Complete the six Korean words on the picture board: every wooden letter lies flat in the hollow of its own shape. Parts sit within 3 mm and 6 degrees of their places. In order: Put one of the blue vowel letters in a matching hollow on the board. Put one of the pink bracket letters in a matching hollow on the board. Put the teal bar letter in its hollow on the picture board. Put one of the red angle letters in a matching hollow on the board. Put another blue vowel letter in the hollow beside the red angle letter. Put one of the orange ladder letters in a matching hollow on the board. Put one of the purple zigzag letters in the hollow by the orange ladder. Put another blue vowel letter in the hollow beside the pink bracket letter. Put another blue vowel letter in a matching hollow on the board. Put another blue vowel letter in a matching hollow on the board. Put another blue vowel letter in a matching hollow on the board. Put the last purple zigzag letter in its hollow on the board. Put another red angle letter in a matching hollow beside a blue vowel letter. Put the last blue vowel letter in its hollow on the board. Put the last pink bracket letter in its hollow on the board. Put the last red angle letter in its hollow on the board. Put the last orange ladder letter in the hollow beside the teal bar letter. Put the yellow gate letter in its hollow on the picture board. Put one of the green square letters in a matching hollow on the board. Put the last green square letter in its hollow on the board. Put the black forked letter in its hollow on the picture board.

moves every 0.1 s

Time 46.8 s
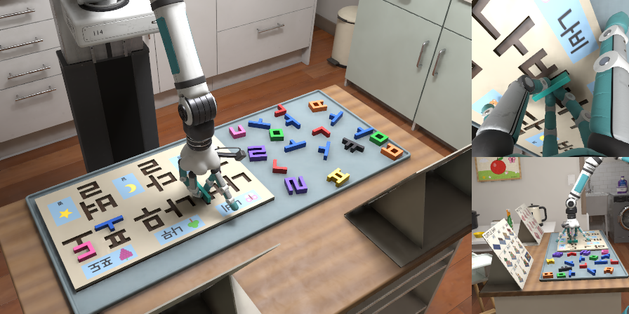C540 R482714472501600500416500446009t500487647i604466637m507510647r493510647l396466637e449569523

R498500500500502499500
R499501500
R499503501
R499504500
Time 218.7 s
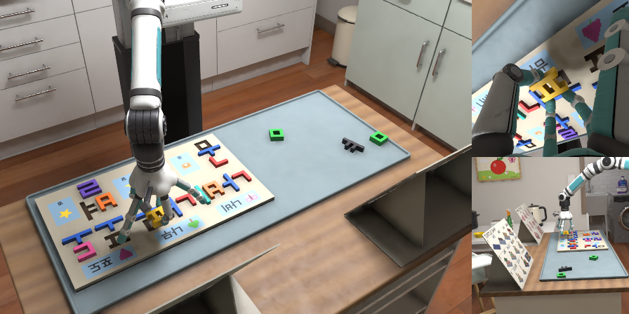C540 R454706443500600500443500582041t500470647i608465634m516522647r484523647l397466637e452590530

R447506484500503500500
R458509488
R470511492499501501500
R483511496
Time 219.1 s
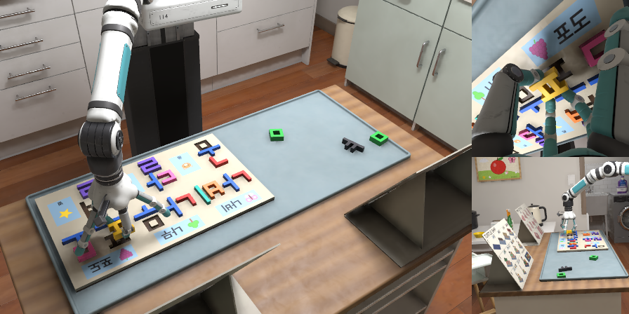C540 R435710437501600500446500584041t500470647i608465634m516522647r484523647l397466637e442602528

R493509498
R498506500
R500504501
hold
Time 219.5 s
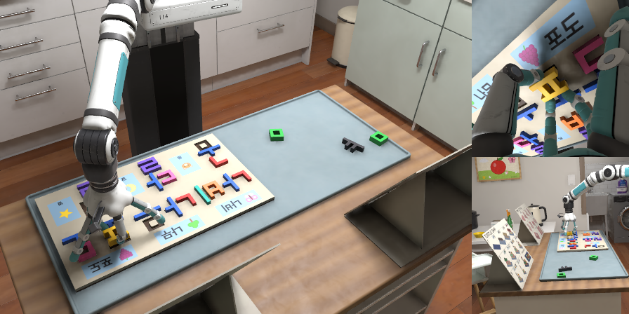C540 R433713436500600500446500584041t500470647i608465634m516522647r484523647l397466637e441606528

hold
hold
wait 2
R502499502
hold
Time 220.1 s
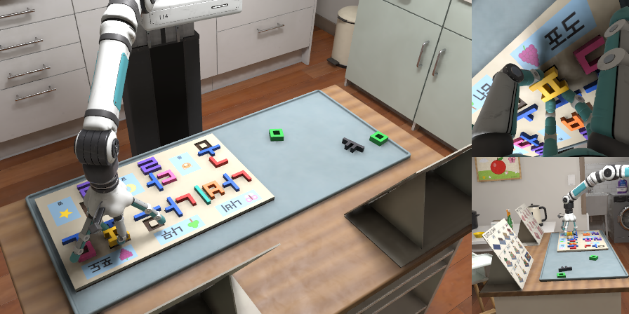C540 R433714436500600500446500584041t500470647i608465634m516522647r484523647l397466637e442606528

hold
hold
R499498502500501500500
R498498502500502500500
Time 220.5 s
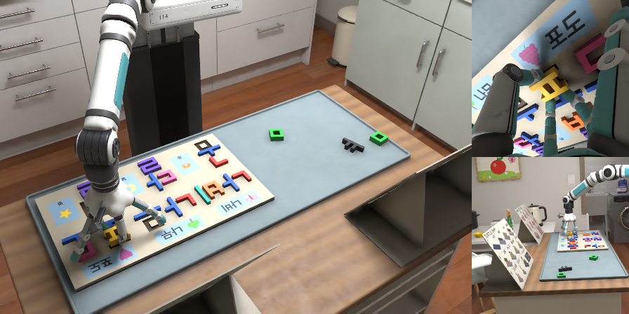C540 R433714437500600500447500585041t500470647i608465634m516522647r484523647l397466637e442606528

R499499501
R500501501
R500503501
R500504501
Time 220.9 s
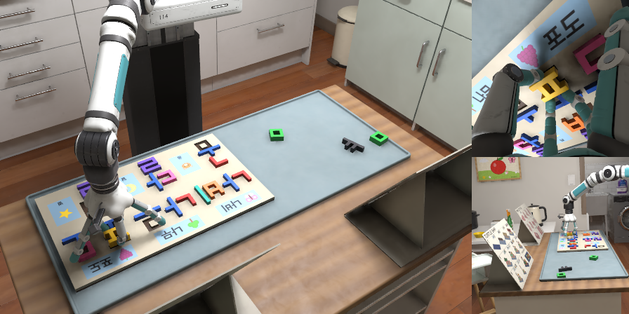C540 R433715437500600500447500585041t500470647i608465634m516522647r484523647l397466637e441607528

R500504502
R500503501
hold
hold
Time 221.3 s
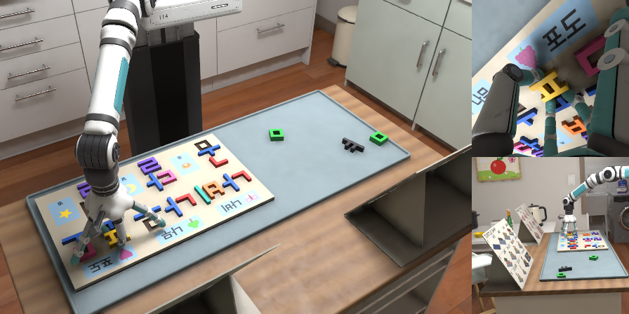C540 R433717436500600500447500585041t500470647i608465634m516522647r484523647l397466637e441608528

hold
Rt500502500m500498500r500498500
R500500502t500501500m499500500r500500501
Rt500499500m500501500r500501500
Rm501501500r499501500
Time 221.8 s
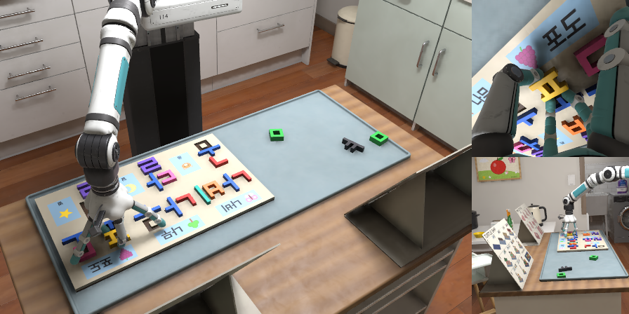C540 R433717437500600500447500585042t500469647i608465634m516523647r484523647l397466637e441608528

Rt500499500r499502500
Rt500498500m502502500r498502500
R500496501t500494500m505505500r496506500l499500500
R501491501t500490500i503499498m508510500r493509500l495498496
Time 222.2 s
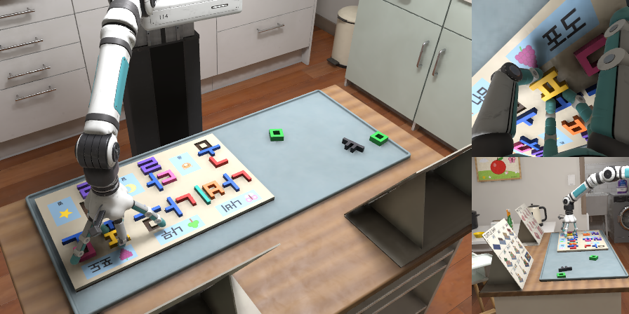C540 R433716437500600500447500585047t500466647i608465634m518525647r482525647l396466636e441608528

R501484502t500494500i504499496m505507500r495506500l493498495
R503479504500498500500t500499500i504499496m502503500l493498495
R509479511500494500500l495499496
R518482520500489500500i503499498l498499498
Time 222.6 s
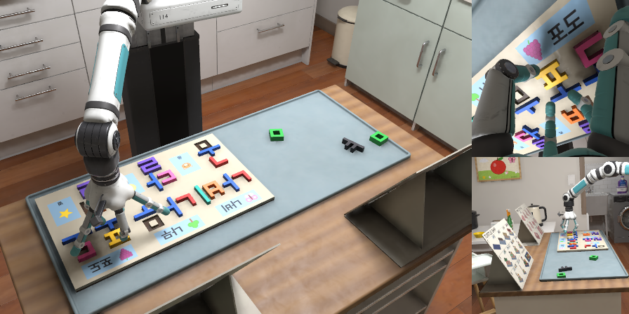C540 R435709438500600500444500583061t500461647i608465633m522531647r478531647l389464631e442598529

R529488531500481500500r500499500
R538493540500475500500i504499496l498499498
R544497546500471500500
R546499549500469500500l499500499
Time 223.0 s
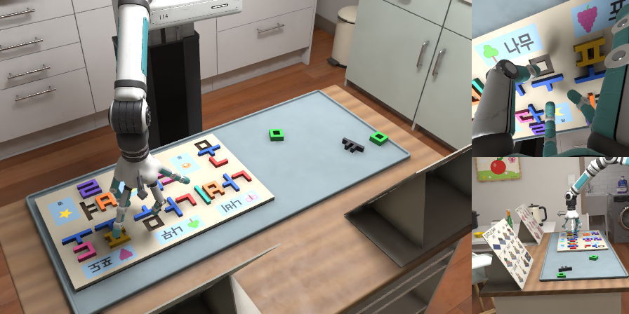C540 R448706451500600499422500563060t500462647i611464630m522531647r478531647l388463630e450578534

R547499551501467500500
R547499551501466500500
R546499550501466499500
R546500550501466499500
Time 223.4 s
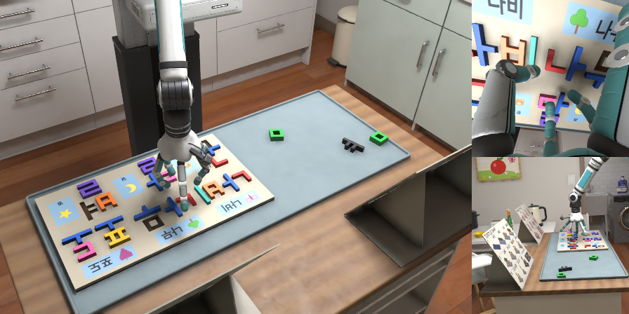C540 R472706475500600499401500510060t500462647i613464629m522531647r478530647l388464629e461565541

R547500550501465500500
R547499550500464500500
R546499549500463499500
R546499549501463499500
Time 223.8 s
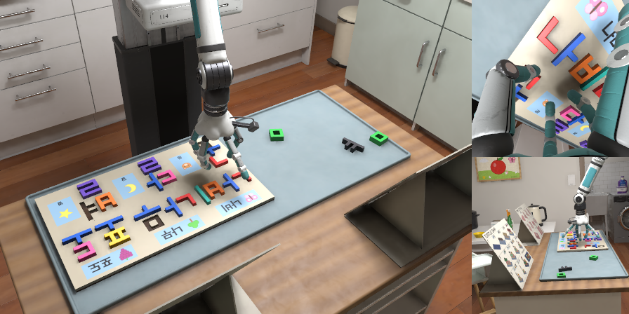C540 R493706497500600499410500456060t500462647i613464629m522531647r478530647l387464629e474558550

R546500549501462500500
R546501549500461500500
R546502549500461499500
R545505549501461499500
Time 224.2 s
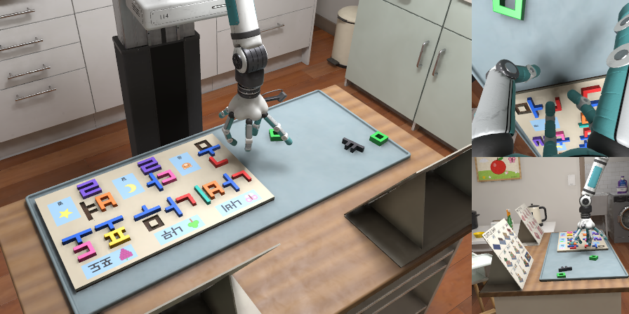C540 R514706518500600499450499413060t500462647i613464629m522531647r478530647l387464629e487554560

R543507546501463500500
R539509542501466500500
R530509532501473499500
R520508522500482499500
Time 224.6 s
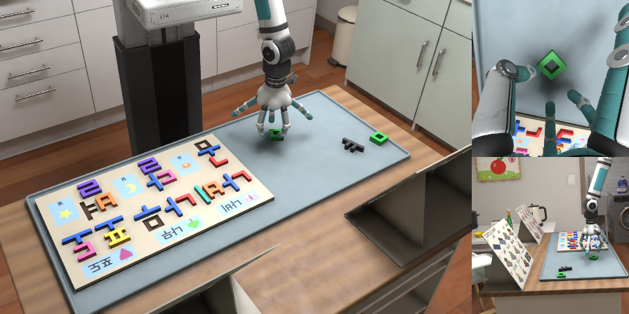C540 R531710534500600500495500400060t500462647i613464629m522531647r478530647l387464629e499556567

R510505511500490499500
R503503505
hold
hold
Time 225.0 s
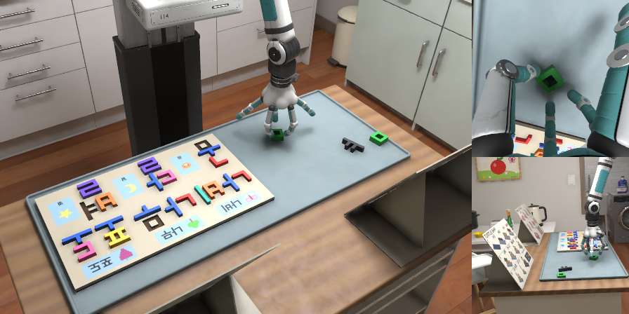C540 R535712539501600500508500400060t500462647i613464629m522531647r478530647l387464629e502558569

hold
hold
hold
R497500499
hold
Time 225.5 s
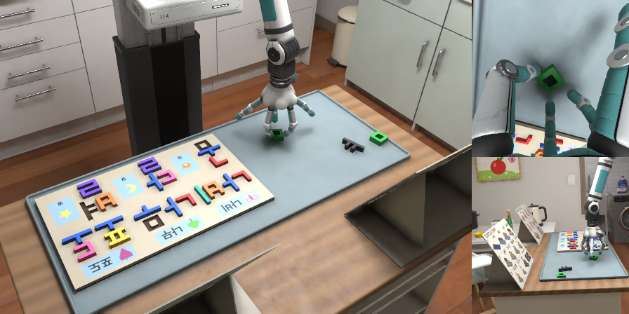C540 R535713538501600500508500400060t500462647i613464629m522531647r478530647l387464629e501558568

R498499500
hold
hold
R499505500t500503500m499498500r501499500
R499511499t500506500m497496500r503496500
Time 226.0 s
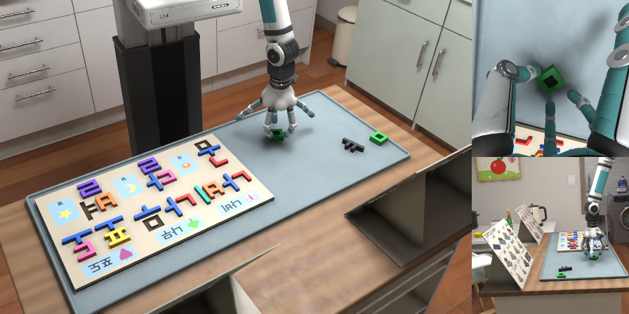C540 R535713538501600500508500400059t500463647i613464629m522530647r478530647l387464629e502558568

R499513500t500506500m497496500r503496500
R499511500t500506500m497496500r503496500
R500506500t500506500m497496500r503496500
R499502500t500506500m497496500r503496500
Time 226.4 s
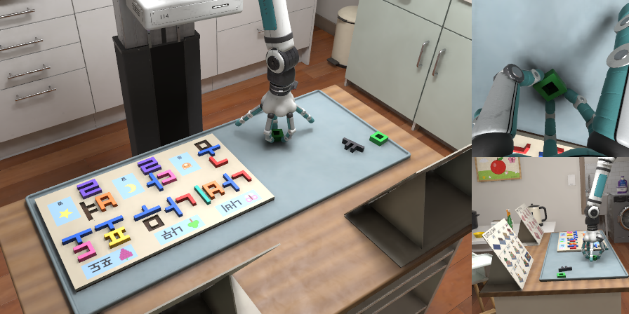C540 R535718538501600500508500400045t500471647i613464629m518525647r482525647l387464629e504562566

Rt500503500m497496500r503496500
Rt500503498i499500501m499498499r501498499
Rt500504497i496501504m499497498r501497498l504501503
R499499501i495502505l505502505
R499495501i494502505l506502505
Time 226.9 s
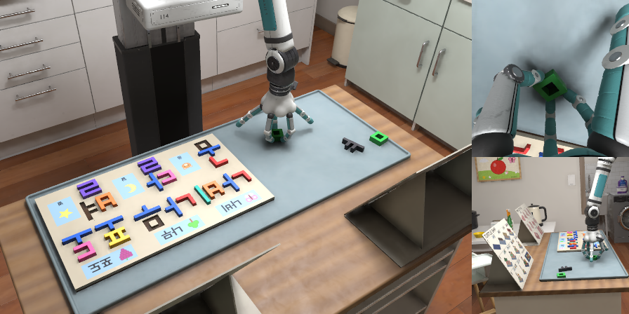C540 R535719538501600500508500400043t500472646i610464632m517524646r483524646l390464632e504562566

R499491500t500504499i497501502l506502505
R498485499i498500501l503501502
R496480497500498500500i496501503l503501502
R489478489500493500500l503501502
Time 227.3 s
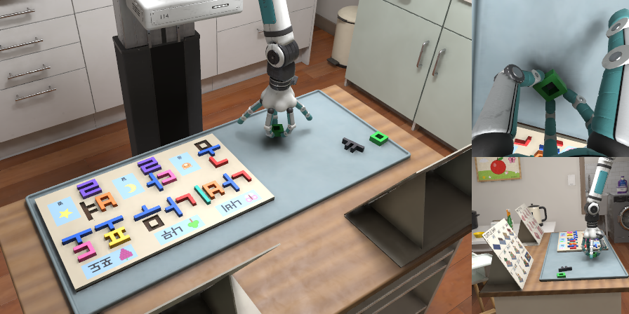C540 R534713538501600500509500400043t500472647i605466635m517524646r483524646l396466636e501558568

R481479479500488500500
R471484467500482500500
R462489458500476500500
R457494452500472500500
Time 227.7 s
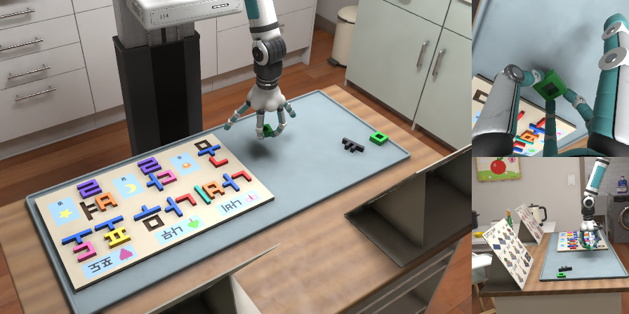C540 R525706527501600500530500405043t500472647i603467638m517524646r483524646l398467638e491554563

R455498450500470500500
R454499448499469500500
R454499449499468501500
R454500449499467501500
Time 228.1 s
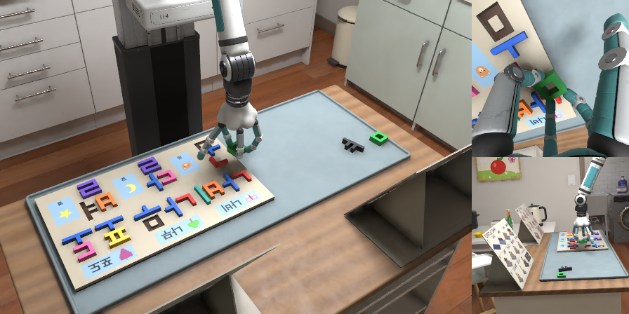C540 R502705502501600501573500432043t500472647i602467638m517524646r483524646l398467638e478557552

R454500449499466500500i499500500m500497499r500497499
R454499449500466500500
R455499449500465501500
R455500448499464501500
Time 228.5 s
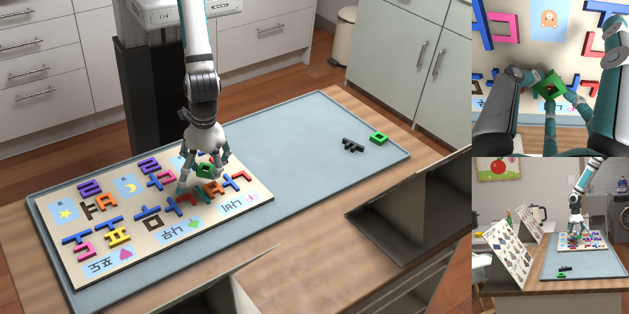C540 R482706479501600501597500478043t500472647i601467638m518524646r482524646l398467638e467565543

R455501449499464500500
R455503450499464500500
R458506453499465500500
R465509461499470500500
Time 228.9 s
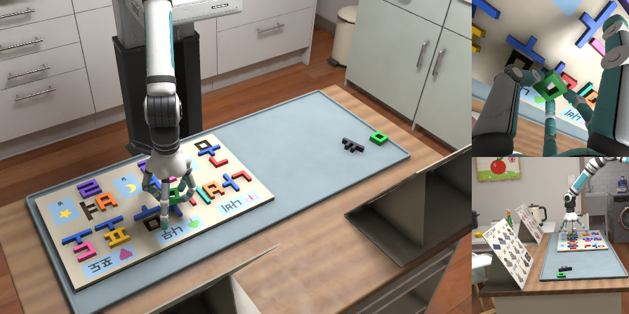C540 R462707457500600501595499531043t500472647i601467638m518524646r482524646l398467638e456578534

R473511470499477500500
R484511482499485500500
R493510492499493501500
R498507498499498501500
